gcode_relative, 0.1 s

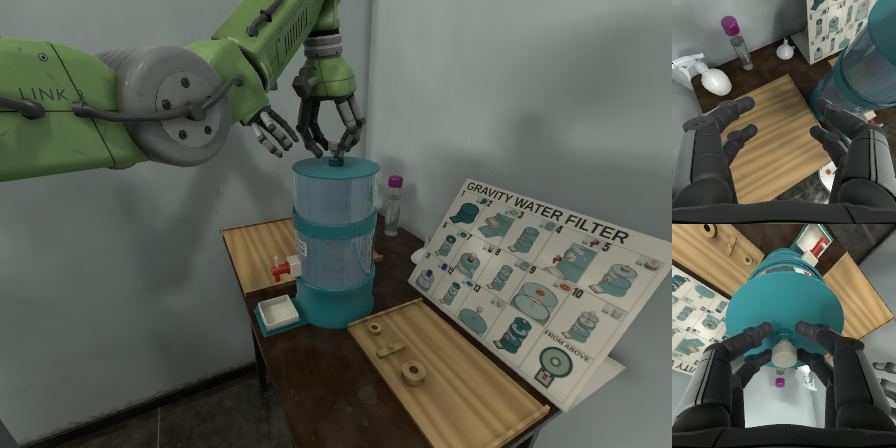R 518 -33 366, 20 9 -98, -45 89 -1, 24, tips 18 -20 147, 18 20 147, -18 21 147, -18 -21 146. L 573 226 329, 49 -46 -74, -68 -73 0, 66, tips 19 41 147, 18 -41 147, -18 -41 146, -18 41 147. Base. Camera 160 -473 471, 58 70 -42, 77 -64 1

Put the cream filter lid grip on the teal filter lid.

T1 G91 G1 X-0.3 Y-0.4 Z-1.3 A0.0 B0.0 C0.0 S24.6
T2 G91 G1 X0.0 Y0.0 Z0.0 A0.0 B0.0 C0.0 S65.6
